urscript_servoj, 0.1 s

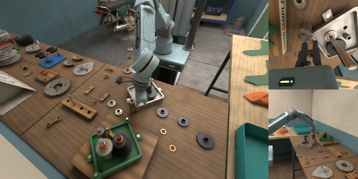R joints 3 50 27 75 -52 72 -110, 676 96 91, 5 -13 -99, -85 -52 2, 16. Torso joints 522. Base. Camera 1006 273 538, -60 -35 -72, -48 88 -3
servoj([0.0555, 0.8740, 0.4680, 1.3125, -0.9163, 1.2562, -1.9170])
rq_move(199)
set_torso([0.522])
set_base([0.000, 0.000, 0.0000])

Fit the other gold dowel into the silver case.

servoj([0.0791, 0.8374, 0.4661, 1.2642, -0.9273, 1.3374, -1.9866])
set_base([0.000, 0.000, -0.0001])
